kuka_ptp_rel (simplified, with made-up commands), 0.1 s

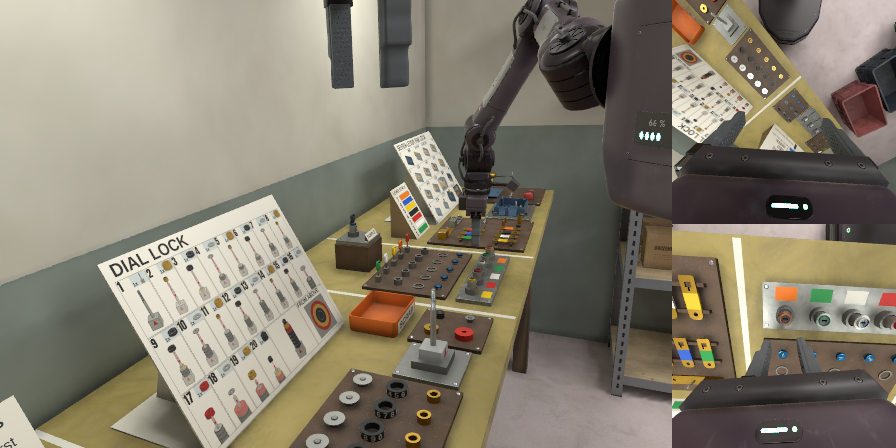R joints 51 127 -122 90 -24 23 95, -37 -665 58, 0 0 -100, 58 81 0, 36. L joints 147 -11 -135 63 -77 73 147, 512 -4 476, 0 0 -100, 0 100 0, 110. Torso joints 797. Base. Camera 674 413 471, -28 -92 -27, -95 31 -6

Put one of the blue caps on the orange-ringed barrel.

R: PTP_REL {A1 -0.01, A2 -2.36, A3 -0.10, A4 -2.37, A5 0.49, A6 0.95, A7 -1.75}
L: PTP_REL {A1 0.07, A2 0.27, A3 0.23, A4 0.26, A5 -0.08, A6 -0.22, A7 0.03}
